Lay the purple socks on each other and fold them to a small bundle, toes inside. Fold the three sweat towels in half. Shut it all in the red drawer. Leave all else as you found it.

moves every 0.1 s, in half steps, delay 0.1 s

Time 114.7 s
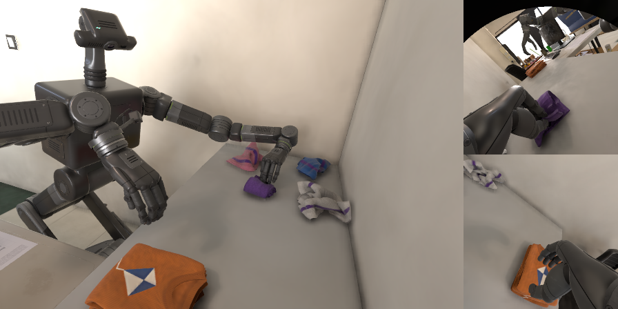C523 R459584363500600500593500462050t515514624i521579625m504579625r488579622l472581610e368542332 L540615464479592468550538578000t514465625i520451625m504450625r487449621l472447610e493584518

L498498501i501489500m500494500l500496500
Li500495499m500498501
Li500498498
Lt500501500r500499500l501499500
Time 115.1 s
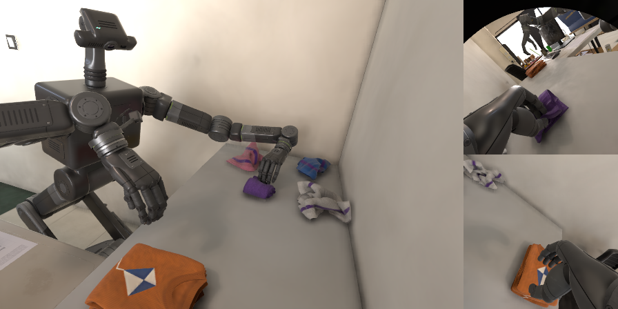C523 R459584363500600500593500462050t515514624i521579625m504579625r488579622l472581610e368542332 L540615464479592468550538578005t515462625i521440625m504443625r487444621l472442610e493584518

L498498501i500501500
L499498503t500503500m500498500r500498500l500498500
Lt500502500m500498499
L499500503t500503500i500500501m500496499r500497500l500497500
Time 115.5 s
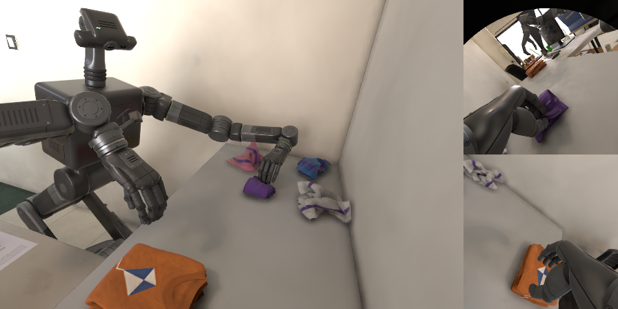C523 R459584363500600500593500462050t515514624i521579625m504579625r488579622l472581610e368541332 L540615464479592468550538578007t515464625i521441625m504443626r487442621l473440610e493584518

L499500503m500498500
Lt500503500i500498500m500497500r500497500l500497500
L499498503
L500498504t500503500i499496499m500497500r500497500l500497500
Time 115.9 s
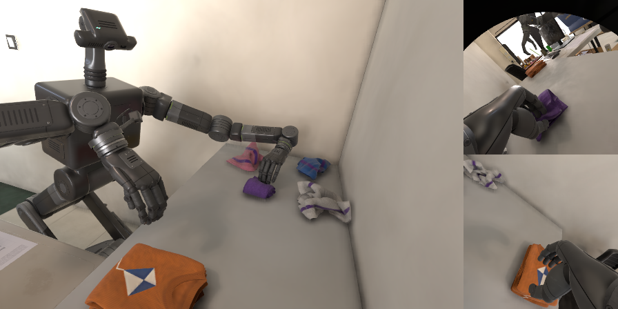C523 R459584363500600500593500462050t515514624i521579625m504579625r488579622l472581610e368542332 L540615465479592468550538578011t515467625i521440626m504440625r487439621l472437610e493584518

hold
L499498503t500503500i500497500m500497500r500497500l500497500
L499498503
L498498504t500503500i500497501m500497501r500497500l500497500
